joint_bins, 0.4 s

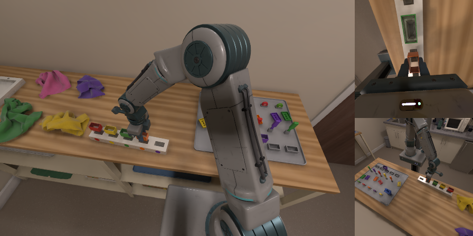R joints -29 36 28 110 -24 40 -14, 359 372 941, -1 1 -100, 100 -7 -1, 25. Torso joints 569. Base. Camera -3 161 1573, 60 9 -79, 15 -99 0

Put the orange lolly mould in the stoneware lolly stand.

128 128 128 128 128 128 128 111 128 128 128 128
